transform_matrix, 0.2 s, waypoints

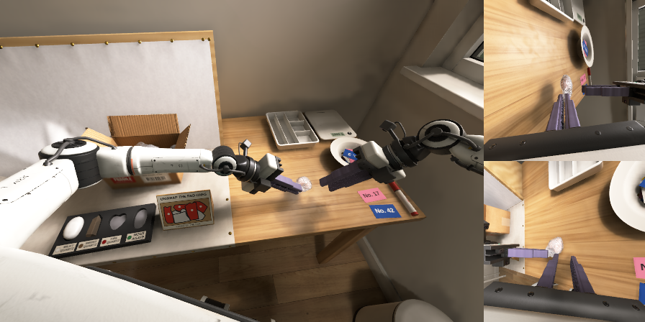R 516 -153 78, -2 57 -82, 15 -81 -56, 30. L 492 -63 54, 25 -80 -55, 17 -52 84, 4. Base. Head 15 48. Camera 146 20 530, 65 17 -74, 26 -97 0
right matrix: 0.988 0.150 -0.021 0.516 0.135 -0.812 0.567 -0.153 0.068 -0.563 -0.823 0.078; gripper: 0.030
left matrix: 0.954 0.165 0.251 0.492 0.301 -0.524 -0.797 -0.063 0.000 0.836 -0.549 0.054; gripper: 0.004
base: 0.000 0.000 0.000
head: 0.261 0.836

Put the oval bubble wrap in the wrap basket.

right matrix: 0.995 0.081 -0.059 0.511 0.099 -0.729 0.677 -0.155 0.012 -0.679 -0.734 0.089
left matrix: 0.954 0.157 0.256 0.492 0.301 -0.494 -0.816 -0.068 -0.002 0.855 -0.518 0.071; gripper: 0.000
